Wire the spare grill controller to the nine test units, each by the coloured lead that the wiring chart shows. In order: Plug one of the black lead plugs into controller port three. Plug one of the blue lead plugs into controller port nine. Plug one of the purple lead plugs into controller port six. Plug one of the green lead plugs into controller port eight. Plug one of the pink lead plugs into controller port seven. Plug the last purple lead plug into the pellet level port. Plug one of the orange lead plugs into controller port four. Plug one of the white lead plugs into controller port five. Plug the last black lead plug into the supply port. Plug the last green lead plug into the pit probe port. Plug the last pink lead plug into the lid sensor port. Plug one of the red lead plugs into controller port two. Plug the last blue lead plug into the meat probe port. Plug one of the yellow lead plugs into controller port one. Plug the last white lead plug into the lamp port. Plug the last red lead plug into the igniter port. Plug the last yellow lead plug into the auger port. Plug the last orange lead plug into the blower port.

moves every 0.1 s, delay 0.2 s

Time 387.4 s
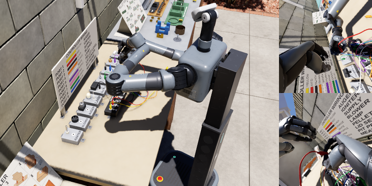C541 R483783638506504400402481493000t516534607i525556609m506545563r486543557e589784663 L481760635443582498503499400024t516474624i525432624m506433625r487460567e477728527

hold
R500500500 L500499500
hold
R500500500 L500501500
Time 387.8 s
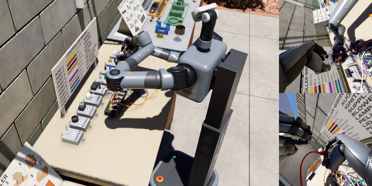C541 R479781634509498400403478492000t516534607i525556609m506545563r486543557e583784660 L484759637439579496506499400024t516474624i525432624m506433625r487460567e477728533

L500506500
L499513500
L498520500499499501500
L498525501499498501500
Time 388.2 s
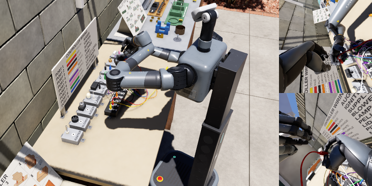C541 R479781634509498400403478492000t516534607i525556609m506545563r486543557e584784660 L484759637439579496506499400024t516474624i525432624m506433625r487460567e477728533

Rt504510496i499490494r500500499 L498525501
L499523501499499501500
L501518500
L502513500e500503500
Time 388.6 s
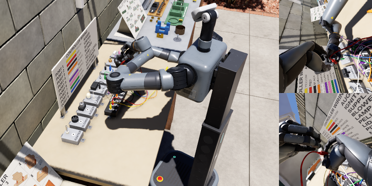C541 R479781634509498400403478492000t516534607i525556609m506545563r486543557e584784660 L483769637438578494508498400024t516474624i525432624m506433625r487460567e478733533

L502509499
L501505500
L500503500
hold
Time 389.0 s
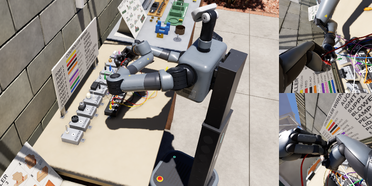C541 R479781634509498400403478492000t517534607i525556609m506545563r486543556e584784660 L484775637438578493508498400024t516474624i525432624m506433625r487460567e478735534

hold
hold
L501500499t500494500i500503501m500505500
hold
L501501500t500494500i500504500m500506500
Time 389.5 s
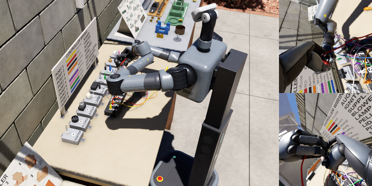C541 R479781634509498400403478492000t517534607i525556609m506545563r486543556e584784660 L484776637438578493508498400024t516473624i525432624m506433625r487460567e478736534

Lt500494500i499507500m500506500
L500500500t500494500m500506500
Lt500499500i499506500m500506500
Li500502499
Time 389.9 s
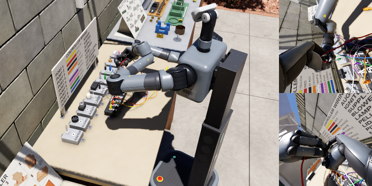C541 R479781634509498400403478492000t517534607i525556609m506545563r486543556e584784660 L484776637438578493508498400010t516466624i525438625m506441625r487460567e478736534

Lt501490497i500505498m500503498r500500499
Lt502482494i499507497m500505496r500500497
hold
Lt501486495m500506497r500500497
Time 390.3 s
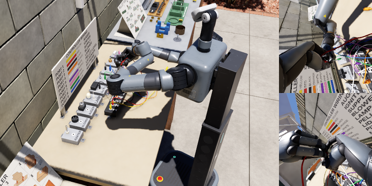C541 R479781634509498400403478492000t517534607i525556609m506545563r486543556e584784660 L484776637438578493508498400006t517465624i525442624m506443625r487460566e478736534

Lt501487496m500507497r500500497
Lr500500497
Lr500500497
Lt501486495i500506498r500500497
